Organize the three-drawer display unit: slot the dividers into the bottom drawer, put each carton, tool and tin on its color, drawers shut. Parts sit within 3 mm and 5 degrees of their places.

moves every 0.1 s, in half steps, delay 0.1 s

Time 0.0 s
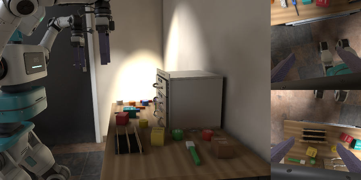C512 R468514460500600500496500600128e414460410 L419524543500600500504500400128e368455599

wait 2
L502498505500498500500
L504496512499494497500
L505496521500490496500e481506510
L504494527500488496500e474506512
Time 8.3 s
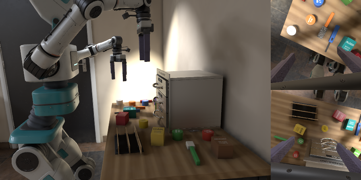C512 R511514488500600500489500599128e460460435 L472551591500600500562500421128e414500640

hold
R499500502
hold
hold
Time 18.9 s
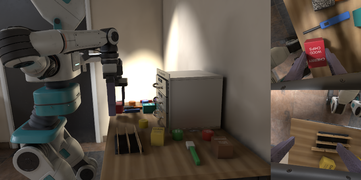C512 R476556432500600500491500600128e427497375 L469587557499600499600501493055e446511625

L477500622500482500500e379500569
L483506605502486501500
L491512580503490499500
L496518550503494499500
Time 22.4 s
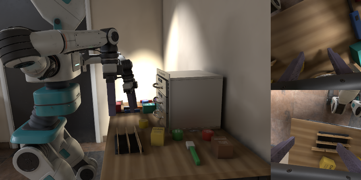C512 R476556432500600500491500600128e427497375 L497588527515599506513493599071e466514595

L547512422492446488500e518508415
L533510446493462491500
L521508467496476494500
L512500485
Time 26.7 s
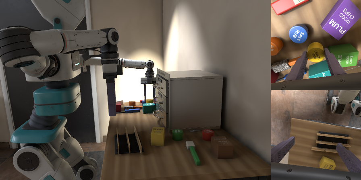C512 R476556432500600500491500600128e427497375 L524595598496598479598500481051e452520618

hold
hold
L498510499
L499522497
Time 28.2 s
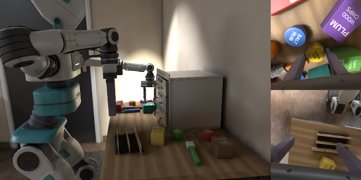C512 R476556432500600500491500600128e427497375 L524600598496598479598500481059e452523617

L500446500500500500475
L499432497
L498436489501500496500e492466514
L495452462502496488500e477472527
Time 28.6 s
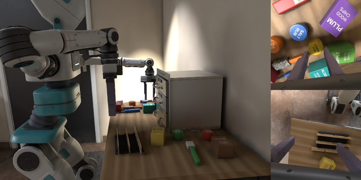C512 R476556432500600500491500600128e427497375 L524589597497598479598499481036e451519619

L490470436505492481500e467484535
L488488410507488475500e464490533
L484498391508484469500
L483500378507484464500
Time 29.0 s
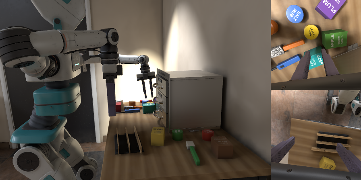C512 R476556432500600500491500600128e427497375 L521584582514598485598484488034e445514625

L483502371507484464500
L486506370507486466500
L490508370505486465500
L496510372505484464500
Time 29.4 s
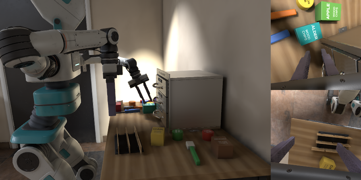C512 R476556432500600500491500600128e427497375 L518584554541591494591459497034e448515623

L500510376505484465500
L509514392503488469500
L518518413503490475500
L529526442502494484500
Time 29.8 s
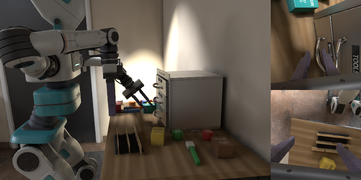C512 R476556432500600500491500600128e427497375 L519587529562578502578438503034e462521603

L537538469501496492500
L534536489500498496500
L524528499499500497466
L514516503
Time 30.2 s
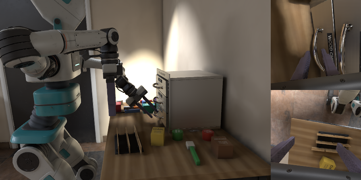C512 R476556432500600500491500600128e427497375 L525594523567574505574433505034e466527592

L506506502
hold
L502500501
hold
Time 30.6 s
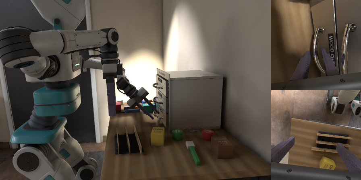C512 R476556432500600500491500600128e427497375 L527596523567574504574433505034e466528592

L500500500
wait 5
L502496501
hold
hold
L488496498500500504500
L473496498499500508500
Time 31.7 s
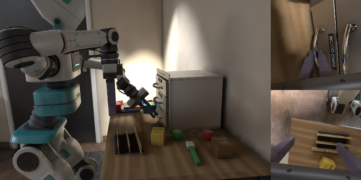C512 R476556432500600500491500600128e427497375 L527596523567574504574433505013e466528592

L450496496499500513500
L426498493499500519500
L400498492499500525500e500488506
L392500491497500529500
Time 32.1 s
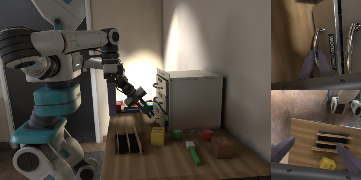C512 R476556432500600500491500600128e427497375 L519596523560580504579440505013e466528593

L384500490498500533500
L373496490497500535500
L373496490497500535500
L382498489495500535500
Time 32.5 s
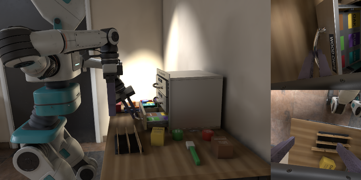C512 R476556432500600500491500600128e427497375 L494596521540591503591459506014e465527594

L398498491497500531500
L415498493497500525500
L440500494497500518500
L459504495499500513520
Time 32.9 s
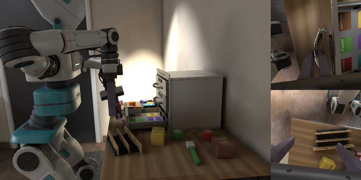C512 R476556432500600500491500600128e427497375 L472596520520598501598480507014e465529594

L480504497
L490504498499500504500
hold
hold
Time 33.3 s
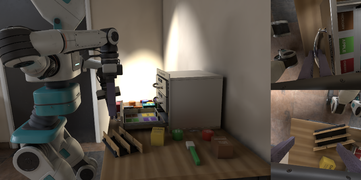C512 R476556432500600500491500600128e427497375 L466596519515599501599485507017e465530593

hold
hold
hold
hold
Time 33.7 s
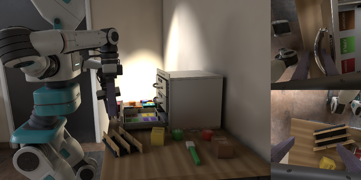C512 R476556432500600500491500600128e427497375 L466596519514599500599486507034e464530593

hold
L500502500
hold
hold
